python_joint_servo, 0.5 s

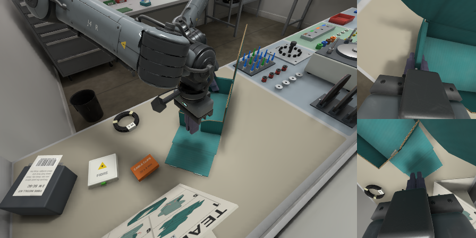R joints 13 20 -29 80 -74 -65 4, 392 -181 115, 0 0 -100, 100 8 0, 6. L joints -11 5 -67 72 66 -50 46, 217 77 31, 39 28 -88, 59 -81 0, 13. Torso joints 685. Camera 634 -366 496, -57 33 -75, 55 83 -5
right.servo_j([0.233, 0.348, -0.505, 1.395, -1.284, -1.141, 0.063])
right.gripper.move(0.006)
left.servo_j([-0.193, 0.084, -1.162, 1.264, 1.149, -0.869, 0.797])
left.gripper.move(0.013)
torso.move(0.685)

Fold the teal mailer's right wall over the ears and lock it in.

right.servo_j([0.209, 0.338, -0.336, 1.337, -1.249, -1.165, 0.304])
right.gripper.move(0.000)
left.servo_j([-0.182, 0.148, -1.143, 1.318, 1.061, -0.869, 0.776])
left.gripper.move(0.000)
